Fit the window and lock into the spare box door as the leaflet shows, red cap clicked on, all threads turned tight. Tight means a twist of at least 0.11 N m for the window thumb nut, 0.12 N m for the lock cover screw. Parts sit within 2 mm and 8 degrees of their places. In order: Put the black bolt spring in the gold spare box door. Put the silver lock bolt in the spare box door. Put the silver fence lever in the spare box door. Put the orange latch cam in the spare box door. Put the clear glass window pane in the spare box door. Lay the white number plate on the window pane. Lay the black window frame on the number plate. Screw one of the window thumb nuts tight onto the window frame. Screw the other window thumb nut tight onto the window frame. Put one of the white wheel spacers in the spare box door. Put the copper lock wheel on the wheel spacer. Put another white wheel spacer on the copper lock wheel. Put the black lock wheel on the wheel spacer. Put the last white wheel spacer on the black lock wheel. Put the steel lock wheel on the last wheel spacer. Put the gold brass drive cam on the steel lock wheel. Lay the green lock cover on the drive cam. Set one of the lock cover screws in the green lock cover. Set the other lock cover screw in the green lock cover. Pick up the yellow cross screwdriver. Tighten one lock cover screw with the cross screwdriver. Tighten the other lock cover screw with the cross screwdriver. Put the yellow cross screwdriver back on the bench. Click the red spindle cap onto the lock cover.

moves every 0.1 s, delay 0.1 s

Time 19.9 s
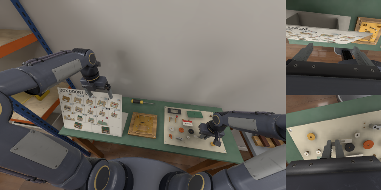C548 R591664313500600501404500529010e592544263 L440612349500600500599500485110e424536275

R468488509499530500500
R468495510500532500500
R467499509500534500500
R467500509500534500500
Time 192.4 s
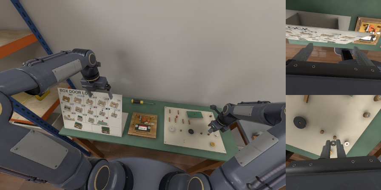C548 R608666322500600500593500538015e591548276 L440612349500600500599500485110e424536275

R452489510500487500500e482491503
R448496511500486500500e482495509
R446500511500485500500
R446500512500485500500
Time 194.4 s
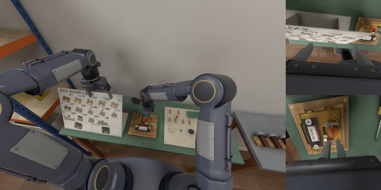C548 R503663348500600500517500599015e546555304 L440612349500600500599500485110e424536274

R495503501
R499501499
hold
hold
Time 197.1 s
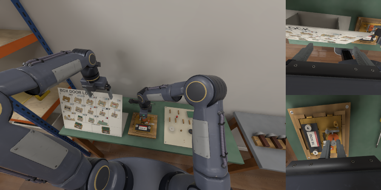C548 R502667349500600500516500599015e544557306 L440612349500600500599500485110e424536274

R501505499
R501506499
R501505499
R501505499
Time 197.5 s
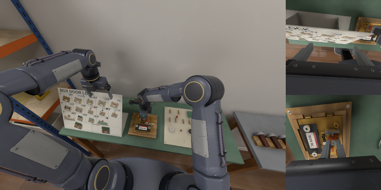C548 R502669349500600500516500599015e544558307 L440612349500600500599500485110e424536274

R501505499
R501505499
R501505499
R501505499
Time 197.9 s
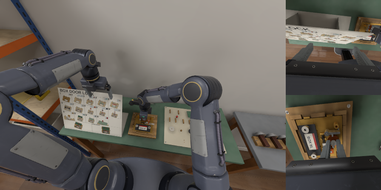C548 R502671349500600500516500599015e543559308 L440612349500600500599500485110e424536274

R501505499
R501504499
hold
hold
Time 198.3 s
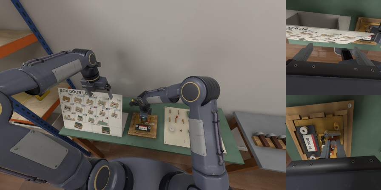C548 R502673349500600500516500599015e543561309 L440612349500600500599500485110e424536274

hold
R501499499500500500510
R501499499500500500506
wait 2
R500495499
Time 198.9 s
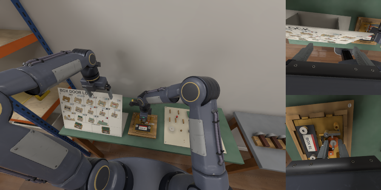C548 R502673349500600500516500599021e543561309 L440612349500600500599500485110e424536274

R500487499
R503478498
R507472497
R520476493500500500525
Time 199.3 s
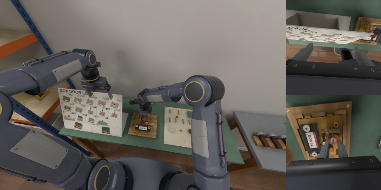C548 R503666348500600500516500599021e546556306 L440612349500600500599500485110e424536274

R537487489
R551496486
R556499485
R559500483
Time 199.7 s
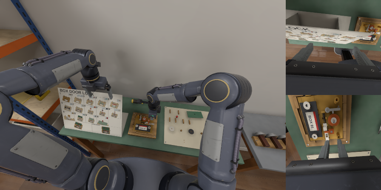C548 R521662343500600500516500599032e558550299 L440612349500600500599500485110e424536274

R557500483
R558500483500499500500
R558499483
R559499483
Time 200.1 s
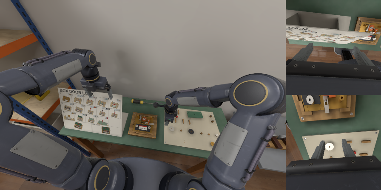C548 R544663336500600500515500599046e572547290 L440612349500600500599500485110e424536274

R557499484
R556500484
R557500484
R553506485
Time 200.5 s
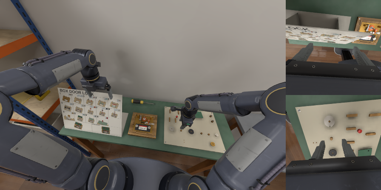C548 R567663330500600500515500599046e583545280 L440612349500600500599500485110e424536274

R547516486
R532523490
R516523495
R505517498
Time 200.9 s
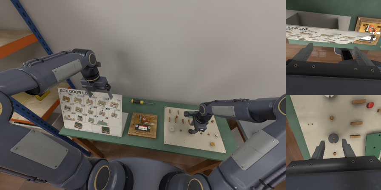C548 R581671326499600500515500599046e588548280 L440612349500600500599500485110e424536275

hold
hold
hold
hold
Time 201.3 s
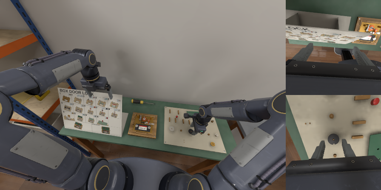C548 R582673326500600500515500599046e589549282 L440612349500600500599500485110e424536274

hold
R499500500
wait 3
R499505499
R499511499
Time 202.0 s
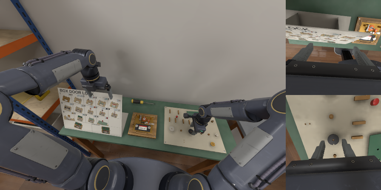C548 R582673326500600500515500599046e588550283 L440612349500600500599500485110e424536274

R500513499
R500510500
R500506499
hold
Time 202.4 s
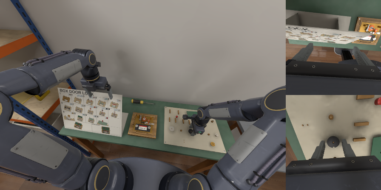C548 R581678326500600500515500599046e589552286 L440612349500600500599500485110e424536274

hold
R500499499500500500480
hold
hold
hold
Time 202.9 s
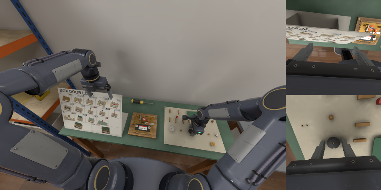C548 R582678326500600500515500599044e589552286 L440612349500600500599500485110e424536274

hold
hold
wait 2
R500491499
R499481499
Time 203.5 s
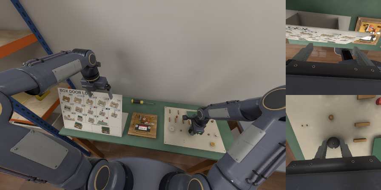C548 R582678326500600500515500599035e589552286 L440612349500600500599500485110e424536274

R496469500
R489463502
R475468507
R460479510
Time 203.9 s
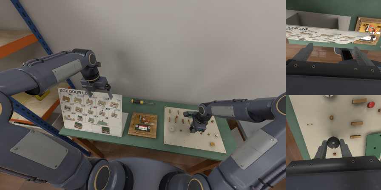C548 R579665327500600500515500599035e586545278 L440612349500600500599500485110e424536275

R449491513
R446497513
R445500514
R445499514
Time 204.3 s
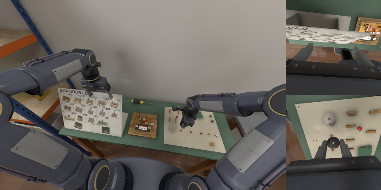C548 R558662333500600500515500599035e578546285 L440612349500600500599500485110e424536274

R444499514e469505524
R445499514
R445500514
R444500514
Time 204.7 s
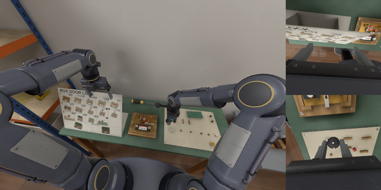C548 R535662339500600500515500599035e565548294 L440612349500600500599500485110e424536274

R444499514
R445499514
R448499513
R454500511
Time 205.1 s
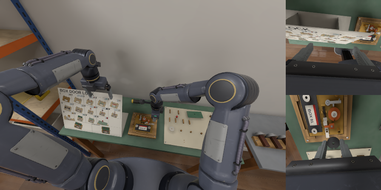C548 R513662345500600500515500599035e551553302 L440612349500600500599500485110e424536274

R470502507
R483505504
R495504501
hold
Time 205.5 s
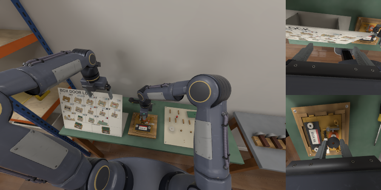C548 R501663349500600500515500599035e545556305 L440612349500600500599500485110e424536274

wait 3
R501499499
hold
R502499499
hold
hold
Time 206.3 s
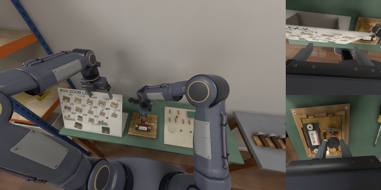C548 R502663349500600500515500599035e545556305 L440612349500600500599500485110e424536274

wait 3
R501501498
hold
R501502499
hold
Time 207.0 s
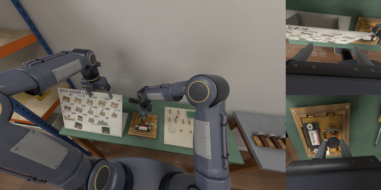C548 R502664348500600500515500599035e545556305 L440612349500600500599500485110e424536274

R500501499
hold
R501501498
R502500499
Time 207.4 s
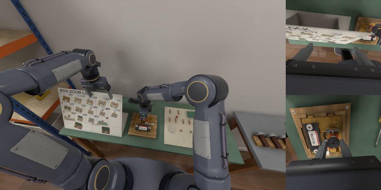C548 R501665348500600500515500599035e545556305 L440612349500600500599500485110e424536274

R502500500
R501502500
R500504499
R501506499
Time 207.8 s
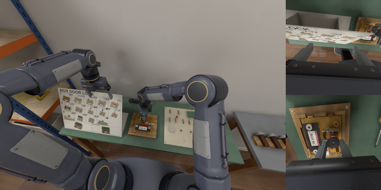C548 R502666349500600500515500599035e545557306 L440612349500600500599500485110e424536274

R501505498
R501505498
R501505499
R501505499
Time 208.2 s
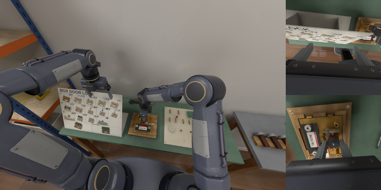C548 R502668348500600500515500599035e544558307 L440612349500600500599500485110e424536274

R501505499
R501505499
R501505499
R501505499
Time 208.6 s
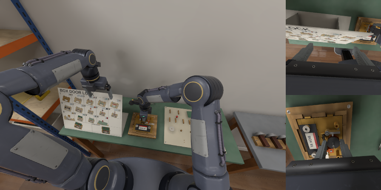C548 R502671348500600500515500599035e544559308 L440612349500600500599500485110e424536274

R501504499
R501502499
hold
hold
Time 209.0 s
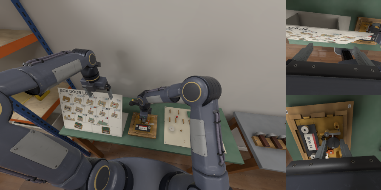C548 R502672348500600500515500599035e543560308 L440612349500600500599500485110e424536274

R501500499500501500510
R501500499500501500506
hold
hold
R501497499
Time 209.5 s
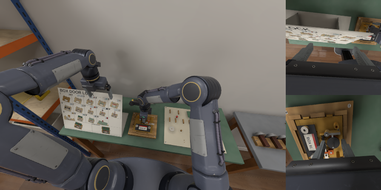C548 R502672348500600500516500599041e543560309 L440612349500600500599500485110e424536274

R500491499
R501484498
R505478497500501500500
R513477496500503500486
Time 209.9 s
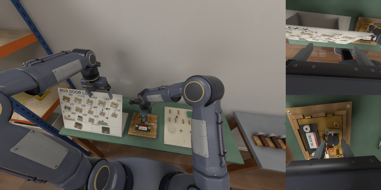C548 R502668348500600500516500599041e544558307 L440612349500600500599500485110e424536274

R528484493500506500500
R543493490500510500500
R553499487500513500500
R555500486500514500500
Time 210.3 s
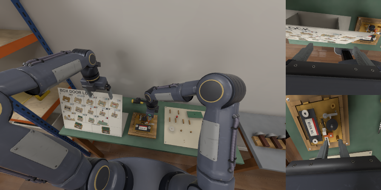C548 R514663345500600500526500596027e551552302 L440612349500600500599500485110e424536274

R556499486500514500500
R554499487500513500500
R555500487500513500500
R555500486500514499500
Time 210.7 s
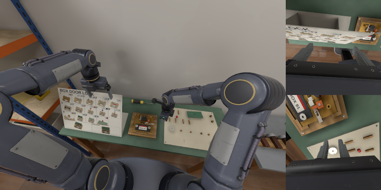C548 R537663340500600500545500590027e563548294 L440612349500600500599500485110e424536274

R556499486500514499500
R555499487500513500500
R555499487500513500500
R555500486500514500500
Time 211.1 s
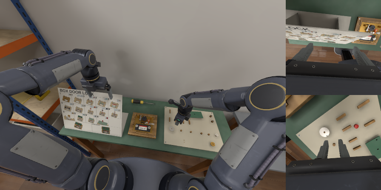C548 R559663335500600500561500579027e574545286 L440612349500600500599500485110e424536274

R556500486500514499500
R556500486500514500500
R555499487500513500500
R554499487500513500500
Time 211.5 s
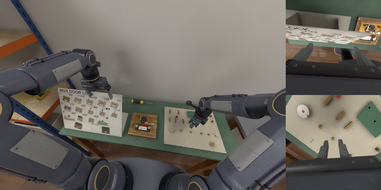C548 R585663328499600500577500564027e584544277 L440612349500600500599500485110e424536274

R554499487500514499500
R554499487500514499500
R556499487500514499500
R553502487500513500500
